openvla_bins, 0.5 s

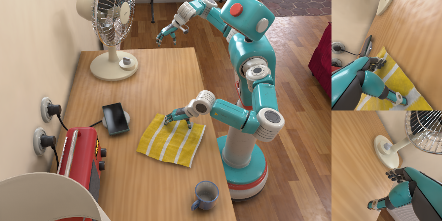R 5 -294 1249, -3 70 71, -99 8 -13, 60, tips 10 -4 82, 14 66 83, 3 65 82, -8 66 80, -18 66 69. L 46 47 1010, -2 70 72, 94 26 -22, 63, tips 8 11 80, 14 -72 81, 2 -71 82, -8 -72 79, -19 -71 66. Camera 1507, 0 -71 -71

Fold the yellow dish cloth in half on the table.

128 128 128 128 128 128 238 128 128 128 128 128 128 128 128 128 128 128 128 128 128 128 118 93 163 128 99 100 255 129 126 129 128 128 128 128 128 128 128 128 128 128 128 128
